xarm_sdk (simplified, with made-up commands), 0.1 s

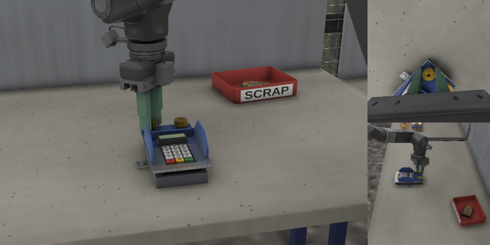R 626 75 54, -1 0 -100, 40 -92 0, 25. Base. Camera -78 519 390, 74 -55 -38, -60 -80 -1
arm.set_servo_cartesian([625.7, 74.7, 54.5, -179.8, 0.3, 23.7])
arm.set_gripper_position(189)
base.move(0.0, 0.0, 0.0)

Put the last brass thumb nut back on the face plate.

arm.set_servo_cartesian([626.6, 74.9, 53.7, -180.0, 0.3, 23.9])
arm.set_gripper_position(305)
